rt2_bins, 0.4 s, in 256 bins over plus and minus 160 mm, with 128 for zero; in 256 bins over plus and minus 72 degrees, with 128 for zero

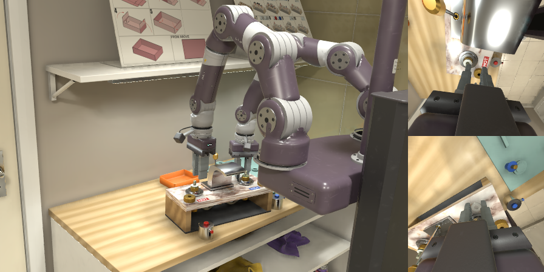R 449 -32 107, 0 0 -100, -40 -92 0, 24. L 399 186 172, -1 0 -100, -100 6 1, 24. Base. Camera -652 937 686, 78 -56 -29, -58 -82 4

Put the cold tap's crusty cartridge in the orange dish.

0 128 128 145 128 128 129 196 131 85 159 128 128 128 190 128 128 128
